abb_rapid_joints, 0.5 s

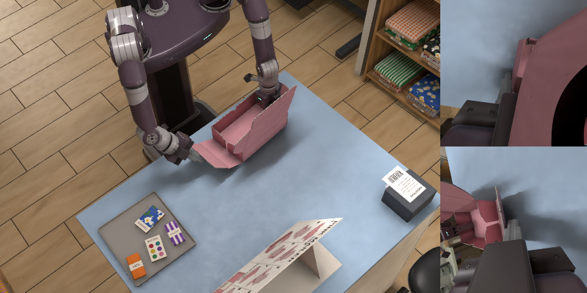R joints 27 40 24 96 74 41 -90, 489 -247 76, 37 52 -77, 6 -84 -54, 0. L joints -13 50 8 102 -4 14 22, 470 94 16, 10 -1 -99, 8 -100 1, 13. Torso joints 724. Base. Camera 1338 -719 1584, -46 31 -83, 63 77 -7
T_ROB_R: MoveAbsJ [26.7,39.6,24.1,95.7,73.9,41.1,-90.4], vmax, fine, tool0;
T_ROB_R: g_MoveTo 0.0;
T_ROB_L: MoveAbsJ [-13.4,50.2,8.2,102.3,-4.0,13.6,22.0], vmax, fine, tool0;
T_ROB_L: g_MoveTo 12.9;
Set_torso [724.3];
Set_base [0.0,0.0,0.0];

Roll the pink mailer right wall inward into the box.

T_ROB_R: MoveAbsJ [20.8,32.7,25.7,101.0,78.7,39.5,-89.3], vmax, fine, tool0;
T_ROB_R: g_MoveTo 89.0;
T_ROB_L: MoveAbsJ [-13.5,50.9,8.4,101.9,-4.8,13.4,22.8], vmax, fine, tool0;
T_ROB_L: g_MoveTo 6.8;
Set_torso [723.5];
